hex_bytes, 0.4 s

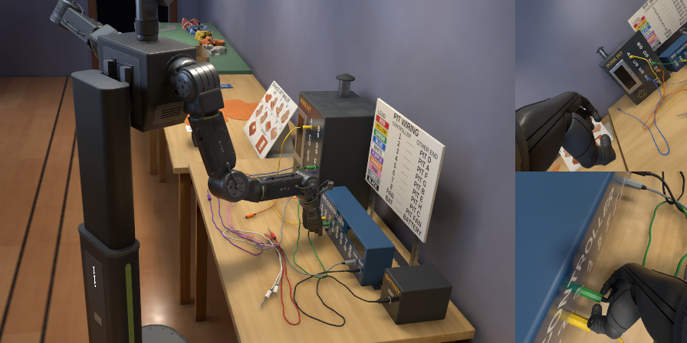R 264 955 1654, 27 69 67, 11 67 -73, 9, tips 15 24 91, 14 55 92, 5 36 62, -9 34 56, -18 33 49. L -247 641 2064, 33 94 7, -92 34 -21, 13, tips 14 -22 90, 14 -58 92, 5 -37 62, -8 -34 55, -18 -33 50. Base. Camera 994, 2 42 91, 100 -5 0

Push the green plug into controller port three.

7EE7FE7F28218097D9FF08028138018157BD8068008008008008008007F980080E8068047FA800800800D59800800800800800800800800800800800800800800800800800800
